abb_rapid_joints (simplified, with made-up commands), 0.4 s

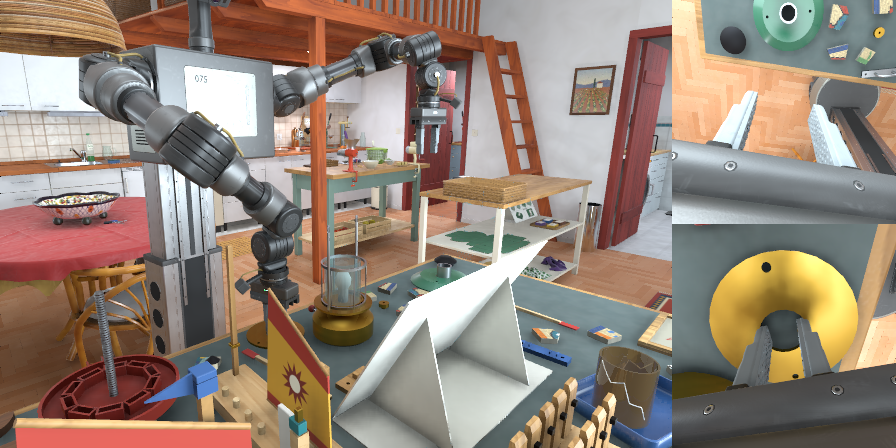R joints 72 5 -126 92 -53 -19 80, 394 -62 13, 0 0 -100, -99 -10 0, 26. L joints 134 55 -132 102 -82 21 -63, 476 491 404, 0 0 -100, -22 -98 0, 52. Torso joints 901. Base. Camera 1078 -662 490, -62 75 -24, 77 64 0
T_ROB_R: MoveAbsJ [72.0,5.0,-125.6,92.3,-52.5,-19.3,80.5], v10, fine, tool0;
T_ROB_R: g_MoveTo 26.5;
T_ROB_L: MoveAbsJ [133.6,55.2,-132.2,102.0,-81.6,20.9,-63.3], v10, fine, tool0;
T_ROB_L: g_MoveTo 51.8;
Set_torso [900.8];
Set_base [0.0,0.0,0.0];

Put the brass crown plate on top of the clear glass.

T_ROB_R: MoveAbsJ [76.8,6.5,-122.5,100.3,-57.5,-18.9,86.1], v100, fine, tool0;
T_ROB_R: g_MoveTo 30.2;
T_ROB_L: MoveAbsJ [133.6,55.3,-132.2,102.1,-81.6,20.9,-63.3], v10, fine, tool0;
